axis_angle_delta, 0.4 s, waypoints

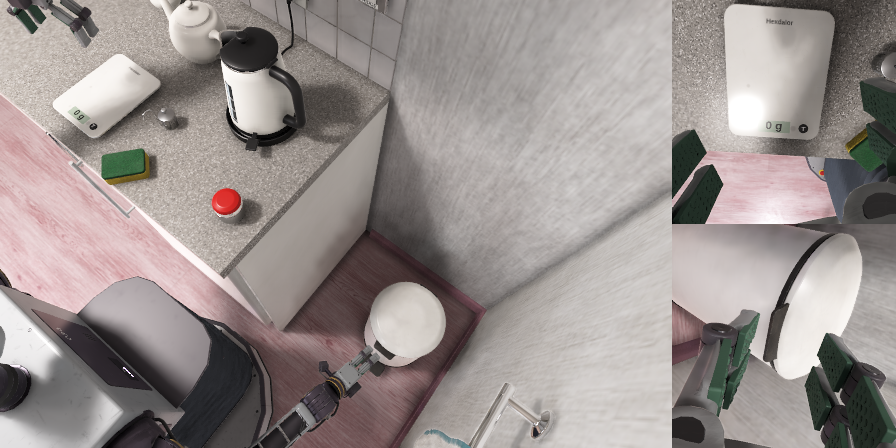R 478 -412 409, 81 -16 -57, 56 -10 82, 50. L 531 454 1122, 0 0 -100, 34 -94 0, 112. Camera 304 -419 1765, 32 24 -92, 61 -79 1

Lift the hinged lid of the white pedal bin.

right position: 2.4 -1.3 -2.6; rotation: -0.15 -0.99 -0.01 1.3
left position: 0.0 0.0 0.0
